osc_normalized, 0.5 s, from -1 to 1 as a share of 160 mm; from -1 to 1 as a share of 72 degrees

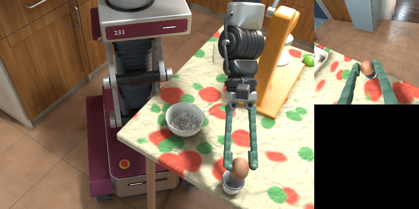R 678 163 112, 67 -11 -73, -17 -99 -1, 38. Camera 1019 -88 709, -67 12 -73, 18 98 0

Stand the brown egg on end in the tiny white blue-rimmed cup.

[-0.008, -0.022, -0.225, 0.000, 0.000, 0.000, 0.29]
